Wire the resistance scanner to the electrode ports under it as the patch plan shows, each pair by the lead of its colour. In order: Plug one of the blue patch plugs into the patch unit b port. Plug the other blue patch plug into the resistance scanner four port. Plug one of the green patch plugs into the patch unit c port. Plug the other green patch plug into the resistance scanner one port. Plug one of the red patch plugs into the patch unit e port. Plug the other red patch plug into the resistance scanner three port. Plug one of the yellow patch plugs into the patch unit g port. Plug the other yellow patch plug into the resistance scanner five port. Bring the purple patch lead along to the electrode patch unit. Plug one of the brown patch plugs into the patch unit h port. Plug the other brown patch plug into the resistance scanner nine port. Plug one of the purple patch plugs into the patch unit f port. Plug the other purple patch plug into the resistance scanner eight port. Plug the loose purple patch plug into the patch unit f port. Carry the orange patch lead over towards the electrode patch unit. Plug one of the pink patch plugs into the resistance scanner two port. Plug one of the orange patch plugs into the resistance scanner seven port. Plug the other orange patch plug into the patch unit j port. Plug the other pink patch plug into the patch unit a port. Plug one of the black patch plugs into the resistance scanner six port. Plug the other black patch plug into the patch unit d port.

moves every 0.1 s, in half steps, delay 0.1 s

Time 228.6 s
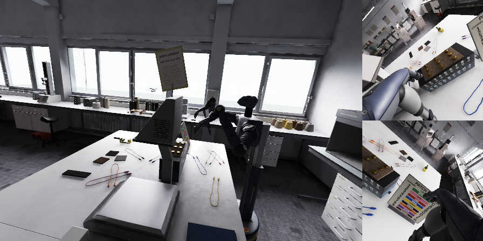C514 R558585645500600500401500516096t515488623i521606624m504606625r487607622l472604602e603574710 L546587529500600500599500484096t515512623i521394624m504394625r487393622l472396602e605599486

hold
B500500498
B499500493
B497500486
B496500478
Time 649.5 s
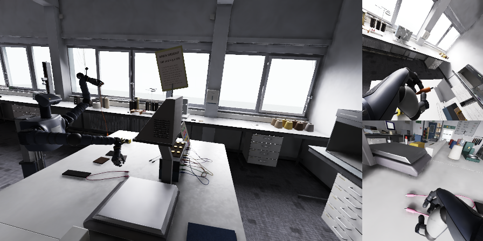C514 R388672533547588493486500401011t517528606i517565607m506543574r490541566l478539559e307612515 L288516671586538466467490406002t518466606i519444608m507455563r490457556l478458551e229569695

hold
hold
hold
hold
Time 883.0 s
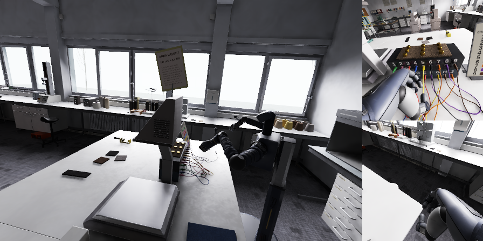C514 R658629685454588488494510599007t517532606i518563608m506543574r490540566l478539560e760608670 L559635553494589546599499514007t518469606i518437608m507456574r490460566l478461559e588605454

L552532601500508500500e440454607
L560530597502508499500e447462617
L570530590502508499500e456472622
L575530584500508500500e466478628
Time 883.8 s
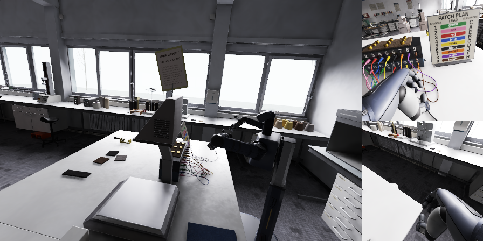C514 R658629685454588488494510599007t517532606i518563608m506543574r490540566l478539560e760608670 L587648594499588547600500502007t518469606i518437608m507456574r490460566l478461559e569592507

L561530592500508500500e516512622
L561530592502508499500e526516615
L560534590502508499500
L559540589500510500500
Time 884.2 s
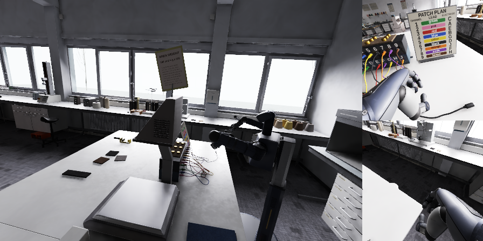C514 R658629685454588488494510599007t517532606i518563608m506543574r490540566l478539560e760609670 L600655615502589547600500496007t518469606i518437608m507456574r490460566l478461559e572595534

L554554582501512502500
L549562576503514500500
L537556560502514499500
L524542539500512500500
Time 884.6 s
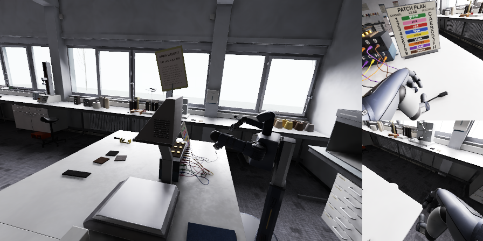C514 R658629685454588488494510599007t517532606i518563608m506543574r490540566l478539560e760609670 L613667633506588546599500487007t518469606i518437608m507456574r490460566l478461559e580602554

L512522519
hold
hold
hold
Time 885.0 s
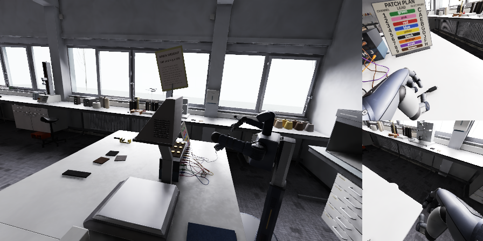C514 R658629685454588488494510599007t517532606i518563608m506543574r490540566l478539560e760609670 L616672639508588546598500482007t518469606i518437608m507456574r490460566l478461559e583606559

L494514512500496500500t500503500i500497500
L488528527500494500500
R501500502 L485534531500494500500
R500500500 L486532528500492500500
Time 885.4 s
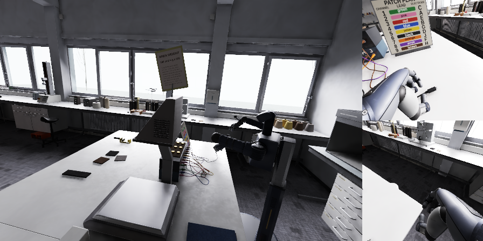C514 R658629685454588488494510599007t517532606i518563608m506543574r490540566l478539560e760609670 L615675641507588546599500485010t518471606i518435608m507456574r490460566l478461559e584608560

L491534522
L498534514
L499528506
L500518503
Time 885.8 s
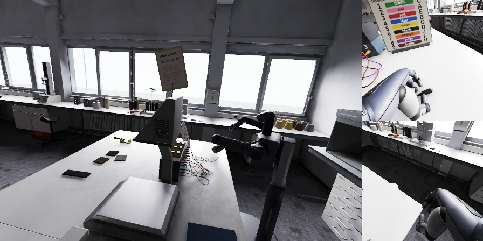C514 R658629685454588488494510599007t517532606i518563608m506543574r490540566l478539560e760609670 L613683646506589546599500488011t518471606i518434608m507456574r490460566l478461559e587614564

L500512500
L500506500
hold
hold
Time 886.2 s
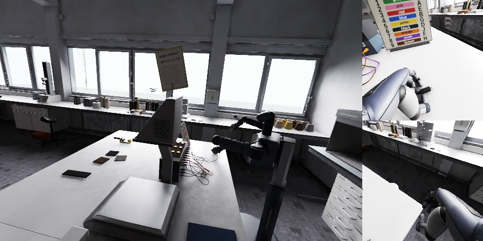C514 R658629685454588488494510599007t517532606i518563608m506543574r490540566l478539560e760609670 L613686647506588546599500488011t518472606i518434608m507456574r490460566l478461559e587615564

Lt500495500i500505500
hold
Li500505500
Li501505500
hold
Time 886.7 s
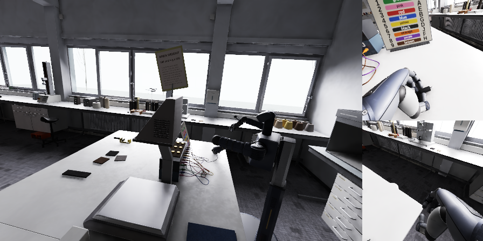C514 R658629685454588488494510599007t517532606i518563608m506543574r490540566l478539560e760609670 L613686647506588546599500488005t518467606i518439608m507456574r490460566l478461559e587615564

Lt499498500i500505500
Lt500500499i500501499
L500498500t500497498i501504498m500500498r500500497l501500498
L500490500t501493496i502507496m500500497
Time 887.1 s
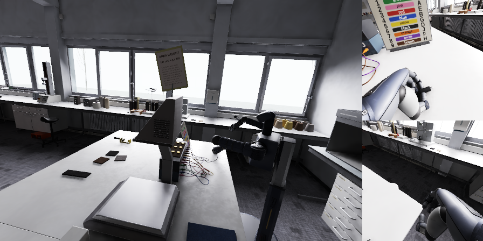C514 R658629685454588488494510599007t517532606i518563608m506543574r490540566l478539560e760609670 L613685647506588546599500488003t518467606i518442608m507456574r490460566l478461559e587615564

L500476500t501495498i501504498m500500497r500500497l501499497
L500462500t500497499i500503499m500500497r500500497
L500454500m500500497r500500497l500500498
L499468498m500500497r500500497l500500498
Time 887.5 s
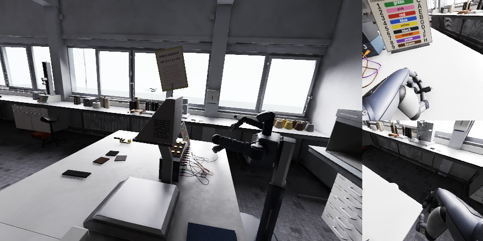C514 R658629685454588488494510599007t517532606i518563608m506543574r490540566l478539560e760609670 L613681647506588546599500488002t518466605i519443607m507456570r490460562l479460556e587613564

Lm500500497r500500497l500500498
L500498500
Lm500500497r500499498l500499498
hold
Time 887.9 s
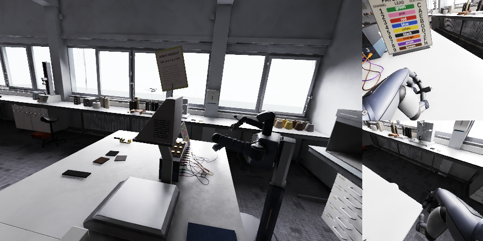C514 R658629685454588488494510599007t517532606i518563608m506543574r490540566l478539560e760609670 L613677647506589546599500488002t518466606i519443608m507456567r490460559l479460554e586610563

hold
L492482486500490500500m500499499r499499499l500499499
L482462469502476499500
L470440450502462499500
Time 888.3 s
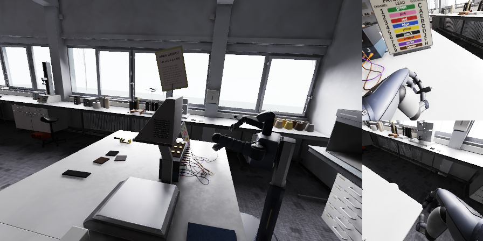C514 R658629685454588488494510599007t517532606i518563608m506543574r490540566l478539560e760609670 L613677646505589546599500489002t518466606i519443608m507456565r490459558l478459552e586609563

L464428435500454497500t501496499i501505498m500500499r500499499
L456436421500454497500t501495498i501506497
L450456410500458497500t501494497r500499499
L444480402499464498500t501493496i501507496e467476442
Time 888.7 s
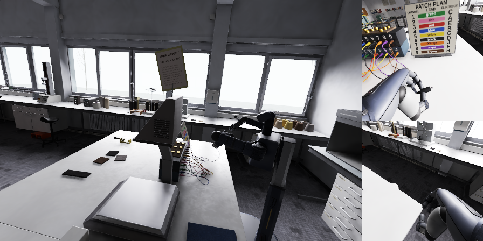C514 R658629685454588488494510599007t517532606i518563608m506543574r490540566l478539560e760609670 L604662632491588547598498522002t518466606i519443608m507455563r490458557l478458552e582603557

L442494399500470500500t501492496e472450436
L442500399500472500500t501492496i502508495l500500499e483424433
L444500397499472498500t501491496i502509496e483438428
L444500397499472498500e476472418
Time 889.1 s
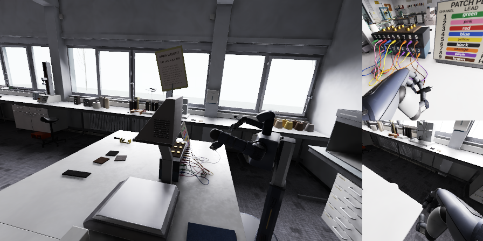C514 R658629685454588488494510599007t517532606i518563608m506543574r490540566l478539560e760608670 L591659611481588544590497544001t518465606i519443607m507455563r490457556l478458551e576592543

L442502399499474498500e474492412
L441502397499474498500
L442500399499472498500
L443500400500472500500t501492496
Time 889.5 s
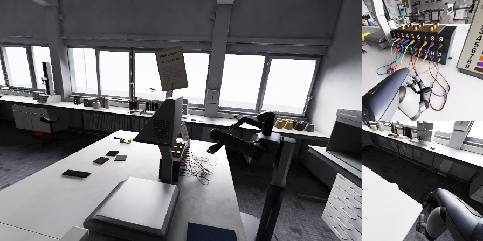C514 R658629685454588488494510599007t517532606i518563608m506543574r490540566l478539560e760609670 L578659589474588540579496561001t518466606i520443608m507455563r490457556l478458551e571589524

L443500400500472500500t501491496i501509495
L443500400502474499500t501493497i500506496m500500499
R500500500 L444504402500472497500t500496499i499504498
L443516403499466498500i500504498e509516416
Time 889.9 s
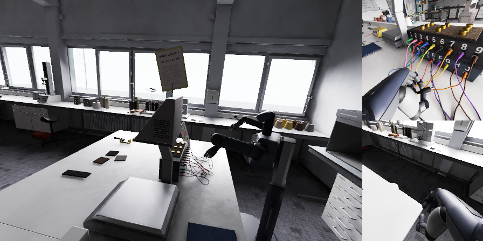C514 R658629685454588488494510599007t517532606i518563608m506543574r490540566l478539560e760609670 L566659566467588535565495576001t518466606i519443608m507455563r490457556l478458551e570591501

L440530410499460498500m500500501l501500501e510520433
L443548423500450497500t501495498e504530465
L444564435499446496500t501494497i501505497
R498500501 L443560453499454496500t501493496i501506496
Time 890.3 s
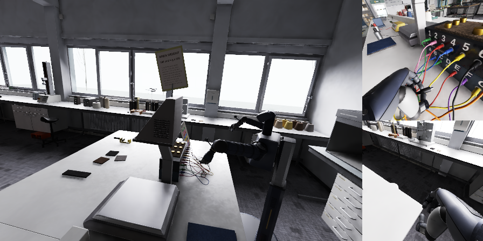C514 R658629685454588488494510599007t517532606i518563608m506543574r490540566l478539560e760609670 L553666546460589524539493592002t518466607i519443608m507455563r490457556l478458551e571596486

L444548472500468497500t500495498i501505498
L457530489500484500500t500494498i501506498
L473514500t500493497i501507497m500500499
L487502502t500494498i501506497l500500499
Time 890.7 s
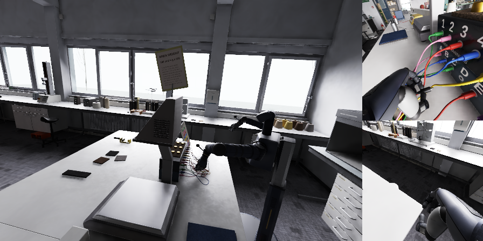C514 R658629685454588488494510599007t517532606i518563608m506543574r490540566l478539560e760608670 L541676539457589513515493599002t518466606i519443608m507455563r490457556l478458551e570602487

Lt501495498i501505497
L500500500m500500501l500501500
Ll500500501
Lt500495498
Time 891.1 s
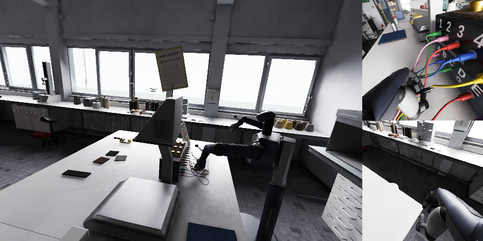C514 R658629685454588488494510599007t517532606i518563608m506543574r490540566l478539560e760608670 L539677540457589513515493599002t518466607i519444608m507455563r490457556l478458551e570602487

hold
L501500502
L500500503
hold
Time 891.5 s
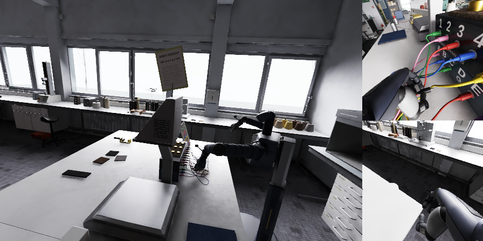C514 R658629685454588488494510599007t517532606i518563608m506543574r490540566l478539560e760608670 L539677540457589513515493599002t517466607i519444608m507455564r490457556l478458551e570602487

L500500500
hold
hold
L515502496
L528502494
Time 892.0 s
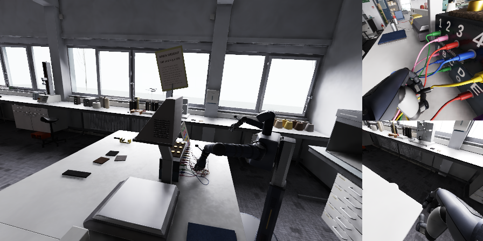C514 R658629685454588488494510599007t517532606i518563608m506543574r490540566l478539560e760608670 L540677540457589513515493599002t517466607i519444608m507455564r490457556l478458551e570602487

L534502495
L531500495
L519500496
hold
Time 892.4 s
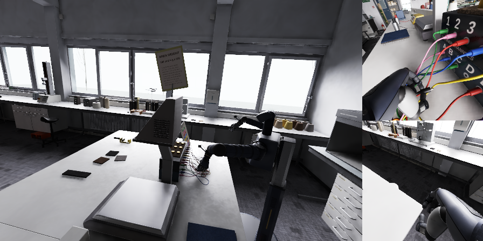C514 R658629685454588488494510599007t517532606i518563608m506543574r490540566l478539560e760608670 L546677539457589513515493599002t517466607i519444608m507455564r490457556l478458551e570602486

hold
hold
L504500495
L504498489
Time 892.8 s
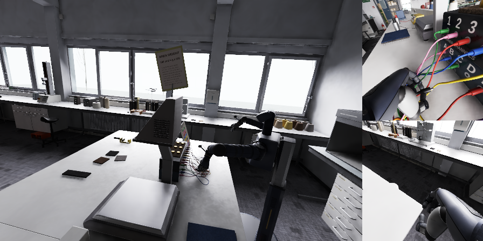C514 R658629685454588488494510599007t517532606i518563608m506543574r490540566l478539560e760608670 L547677539457589513515493599002t517466607i519444608m507455564r490457556l478458551e570603486

L500496483
L496494481
L484496489
L476500501
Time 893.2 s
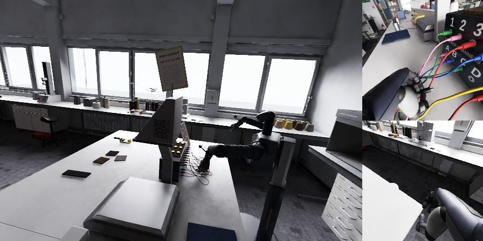C514 R658629685454588488494510599007t517532606i518563608m506543574r490540566l478539560e760608670 L546676535457589513515493599002t517466607i519444608m507455564r490457556l478458551e571603483

L472502509
L471502512
L473502510
L474502509
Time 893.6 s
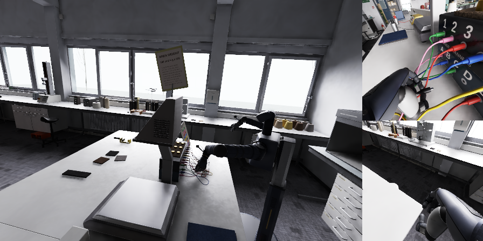C514 R658629685454588488494510599007t517532606i518563608m506543574r490540566l478539560e760608670 L540677537457589513515493599002t517466607i519444608m507455564r490457556l478458551e571603484

L479502508
L485500506
L492500503
hold
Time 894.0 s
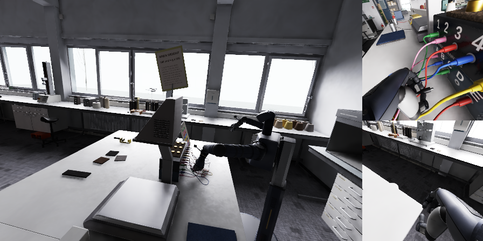C514 R658629685454588488494510599007t517532606i518563608m506543574r490540566l478539560e760608670 L536677538457589513515493599002t517466607i519444608m507455564r490457556l478458551e570603486

hold
L491500504
L480498507500498500500
L470498513500496500500
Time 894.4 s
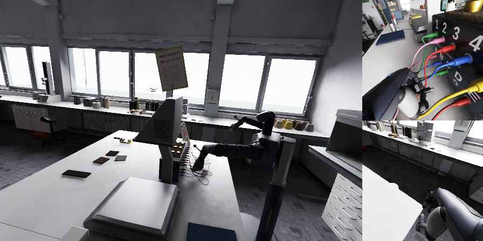C514 R658629685454588488494510599007t517532606i518563608m506543574r490540566l478539560e760608670 L535677539457589513515493599002t517466607i519444608m507455564r490457556l478458551e570603486

L462496516500496500500
L464496515499498498500
L468498511499498498500
L473498508
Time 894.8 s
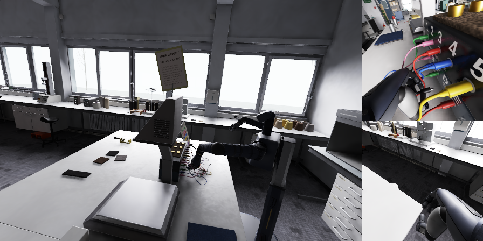C514 R658629685454588488494510599007t517532606i518563608m506543574r490540566l478539560e760608670 L527677542458590512513493599002t517466607i519444608m507455564r490457556l478458551e569603491

L478498504
L484500502
L487500502
L487500502
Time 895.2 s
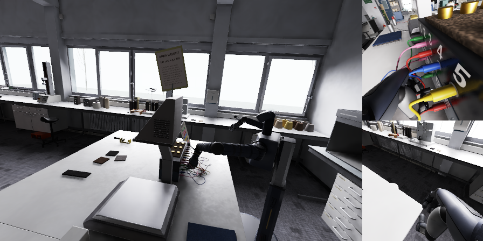C514 R658629685454588488494510599007t517532606i518563608m506543574r490540566l478539560e760608670 L523677543457590511512493599002t517466607i519444608m507455564r490457556l478458551e568603493

L490498503
L490498503
L490500500
L494500499t501494497i501506497
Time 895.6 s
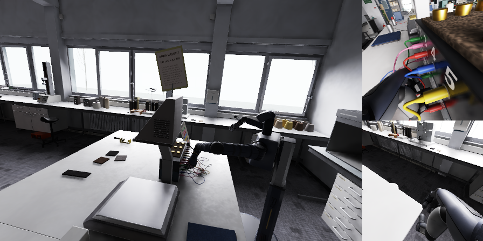C514 R658629685454588488494510599007t517532606i518563608m506543574r490540566l478539560e760608670 L521676544457590511512493599002t517466607i519444608m507455564r490457556l478458551e568603494

L497500500t501493497i501507497
Lt501492496i501508496m500500499
Lt502491495l501500499
Lt502488494i503511493l501500500
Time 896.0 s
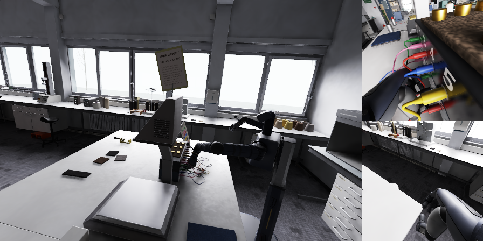C514 R658629685454588488494510599007t517532606i518563608m506543574r490540566l478539560e760608670 L520676544457589511512493599002t517466606i518444608m507455563r490457556l478458551e568603494

L496500501t503481489i504517488m500500501
L491500502t503478487i503520485
L486498505
R498500501 L486502505m500500499
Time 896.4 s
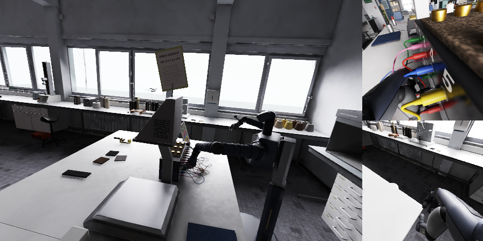C514 R658629685453588488494510599007t517532606i518563608m506543574r490540566l478539560e760608670 L520676544457589511512493599001t516465606i519444608m507455564r490457556l478458551e568603495

L485502504
R497500500 L482502503
L478502504
L476502505
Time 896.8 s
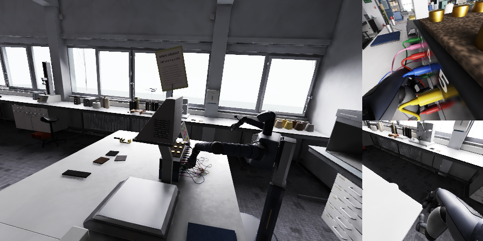C514 R659629685453588488494510599007t517532606i518563608m506543574r490540566l478539560e760608670 L519676544457589512512493599000t515465606i518444608m507455563r490457556l478458551e568604495

L475502504
L474502505
L474502505
hold
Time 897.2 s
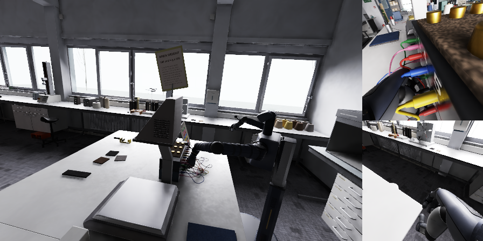C514 R659629685453588488494510599007t517532606i518563608m506543574r490540566l478539560e760609669 L517676544456589512512493599000t515465606i518443608m507455563r490457556l478458551e568604496

L485502504
L491502502
L492502503
L492502503
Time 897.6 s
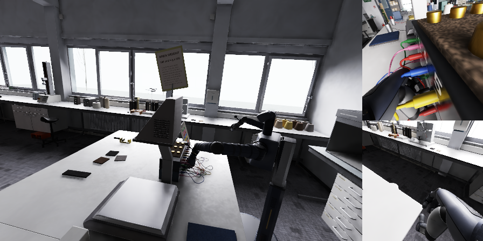C514 R659629685453588488494510599007t517532606i518563608m506543574r490540566l478539560e760609670 L517676544456589512512493599000t515465606i518443609m507455563r490457556l478458551e568604496

hold
L491502502
L493502500t505479487
L496502501499500498500t504484491i503515490m500500503r500501502l500501501
L498500501500500500500t503495498i501503496m500501506r500503504l501503503
L498500501t502503500i499495499m499501510r500502508l501502507
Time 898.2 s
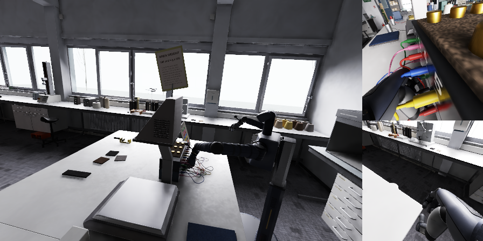C514 R659629685453588488494510599007t517532606i518563608m506543574r490540566l478539560e760608670 L518676544456589512512493599000t515465606i519443609m507455563r490457557l478459551e568604495

L500500500t502504500i499494499m499501508r500501507
L509496498t502505501i499494500m500500505l500500504
L522492496t502505501i499494501r500500502l500500502
L552484489m500500501
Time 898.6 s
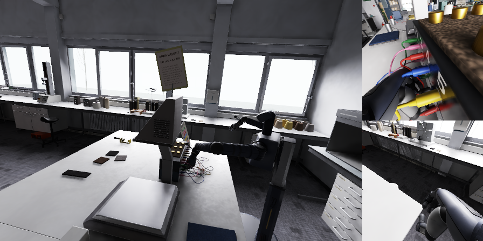C514 R658629685454588488494510599007t517532606i518563608m506543574r490540566l478539560e760608670 L519676544455588513513492599004t518467606i518439607m506457573r490460565l479461558e568604494

L582474483t500501500i500499500r500500501
L600466480500504500500i500502500e513480460
L600456480498510501500t499499500
R500500500 L571434485496528501500
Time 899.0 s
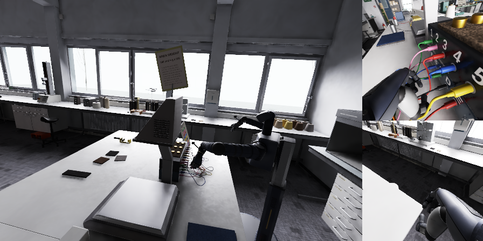C514 R658629685454588488494510599007t517532606i518563608m506543574r490540566l478539560e760608670 L534671541455589513514492599009t518470606i518436608m506457574r490460566l479461559e570601487

L536416491494548502500
L519414496496556501500t500499500
L518420497498558501500
L516426498502560499500
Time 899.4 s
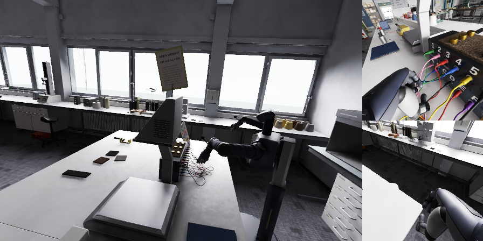C514 R658629685454588488494510599007t517532606i518563608m506543574r490540566l478539560e760608670 L545654539460588524543496590008t518469607i518437608m506457574r490460566l479461559e576596474

L516430498503560498500
L520422497503558498500
L526412498503556498500
L533404498502548496500
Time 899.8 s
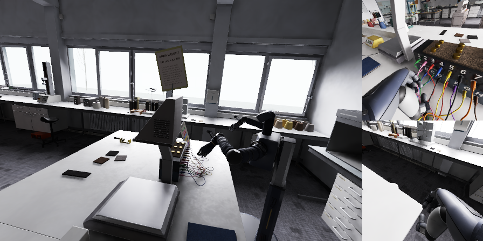C514 R658629685454588488494510599007t517532606i518563608m506543574r490540566l478539560e760608670 L549637539475588540578494563007t518469607i518437608m506457574r490460566l479461559e587601456

L538398494502540496500
L540394493500534497500
L538396491500528497500
L532416493500522497500e506476498
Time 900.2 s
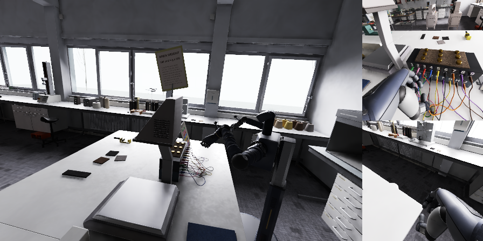C514 R658629685454588488494510599007t517532606i518563608m506543574r490540566l478539560e760608670 L558615538491588547593491535007t518469607i518437608m506457574r490460566l479461559e592602450

L522440496502518499500
L512468499
hold
hold
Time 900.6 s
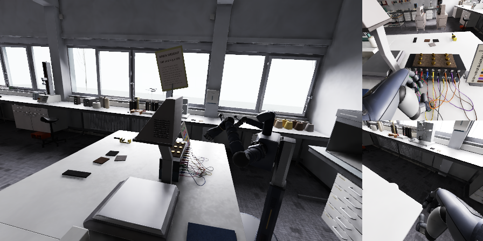C514 R658629685454588488494510599007t517532606i518563608m506543574r490540566l478539560e760609670 L563602537498588548597490523007t518469607i518437608m506457574r490460566l479461559e593599450

hold
hold
hold
E509500
E532500
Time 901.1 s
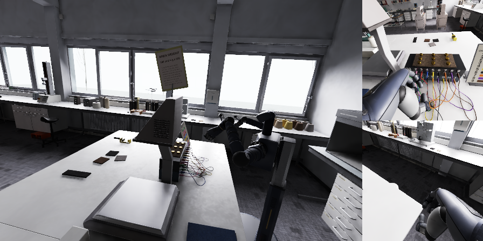C514 R658629685454588488494510599007t517532606i518563608m506543574r490540566l478539560e760609670 L563602537498588548597490523007t518469607i518437608m506457574r490460566l479461559e593599450

E564500
E592500
E604500
E596500
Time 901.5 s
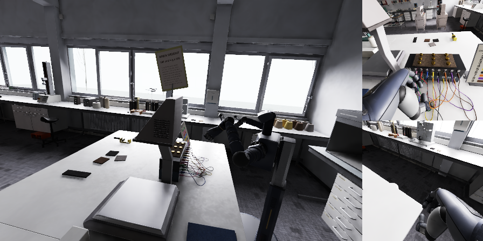C514 R658629685454588488494510599007t517532606i518563608m506543574r490540566l478539560e760609670 L563602537498588548597490523007t518469607i518437608m506457574r490460566l479461559e593599450

E569500
hold
hold
hold
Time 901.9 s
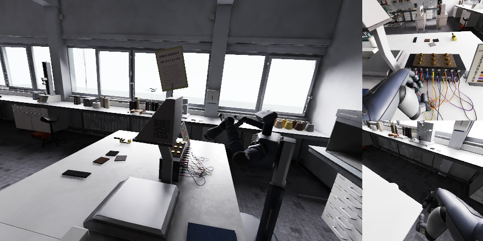C514 R658629685454588488494510599007t517532606i518563608m506543574r490540566l478539560e760609670 L563602537498588548597490523007t518469607i518437608m506457574r490460566l479461559e593599450

hold
hold
hold
hold
